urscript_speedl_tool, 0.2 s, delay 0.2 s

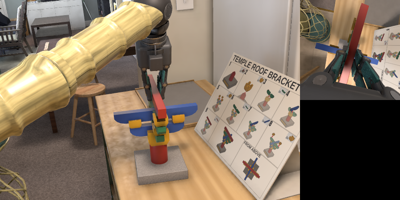R -11 309 835, -4 95 31, 99 0 12, 19. Camera 560, -3 38 93, 100 7 0

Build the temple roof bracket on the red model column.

speedl(in_tool([-0.006, -0.001, 0.019, 0.00, 0.00, 0.00]), a=5)
rq_move(228)
